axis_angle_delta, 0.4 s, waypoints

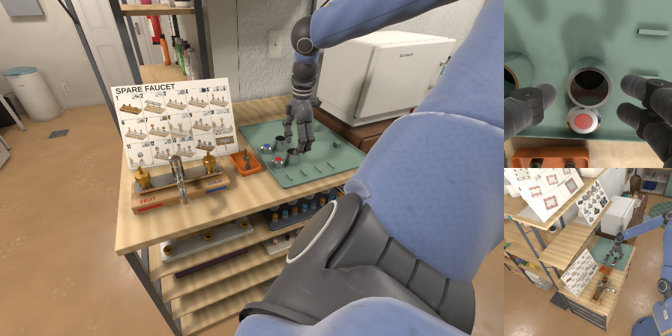R 366 -756 87, 1 1 -100, -83 56 0, 61, tips 0 -42 177, 15 41 178, -15 41 178. Base. Head -56 37. Camera 100 -81 520, 44 -66 -61, -83 -56 0

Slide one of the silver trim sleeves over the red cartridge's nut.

position: 0.0 0.1 -4.0; rotation: -0.52 0.24 -0.82 0.1; gripper: 6.1; thumb: 0.0 0.0 0.0; index: 0.0 0.0 0.0; middle: 0.0 0.1 0.0
